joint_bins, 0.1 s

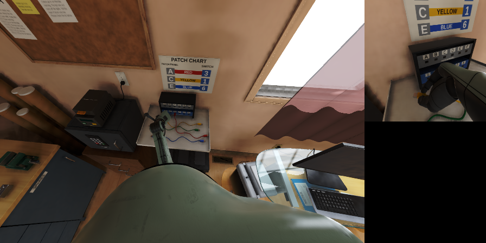R joints -3 9 97 -19 -56 78, 722 1 68, 55 34 -76, 52 -85 0, 1, tips 21 41 149, 23 69 150, 8 54 76, -13 51 67. Torso joints 785. Head -15 54. Camera 101 -19 826, 57 -16 -81, -26 -96 0

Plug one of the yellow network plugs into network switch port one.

124 130 127 115 118 145 0 128 128 128 128 128 128 128 128 128 128 128 128 128 128 128
